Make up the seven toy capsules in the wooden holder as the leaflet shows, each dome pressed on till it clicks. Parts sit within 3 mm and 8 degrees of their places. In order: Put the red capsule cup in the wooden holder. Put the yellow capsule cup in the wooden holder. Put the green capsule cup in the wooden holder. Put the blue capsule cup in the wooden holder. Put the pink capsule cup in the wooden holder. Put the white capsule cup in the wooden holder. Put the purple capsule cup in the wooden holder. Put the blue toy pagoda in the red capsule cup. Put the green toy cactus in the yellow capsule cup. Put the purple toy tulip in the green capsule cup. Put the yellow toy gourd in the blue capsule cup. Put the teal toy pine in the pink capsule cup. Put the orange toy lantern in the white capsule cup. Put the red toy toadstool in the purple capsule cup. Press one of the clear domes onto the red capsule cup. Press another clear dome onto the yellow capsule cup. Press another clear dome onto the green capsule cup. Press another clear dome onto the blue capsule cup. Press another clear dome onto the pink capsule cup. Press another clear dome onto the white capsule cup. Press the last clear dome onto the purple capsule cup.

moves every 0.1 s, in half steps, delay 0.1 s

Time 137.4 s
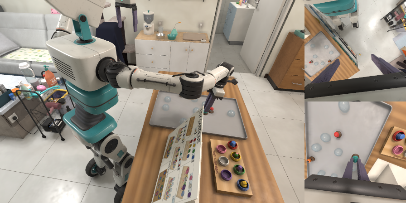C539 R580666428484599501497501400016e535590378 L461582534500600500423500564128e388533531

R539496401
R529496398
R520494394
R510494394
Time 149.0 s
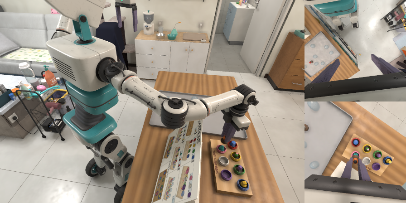C539 R587666374500600501520501402020e515598351 L461582533500600500423500564128e388533531

R487518418498506501500
R493528449
R498532478497502499500
R498520494
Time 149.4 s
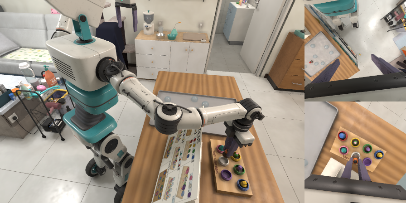C539 R586671362500600500517500401020e512599348 L461582533500600500423500564128e388533531

R500506500
hold
hold
hold
R498512501
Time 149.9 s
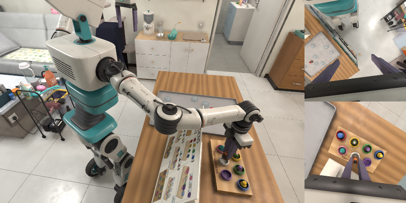C539 R586672362500600500517500401020e512599348 L461582533500600500423500564128e388533531

R498522501
R500528500
R502528499e505508504
R500524500
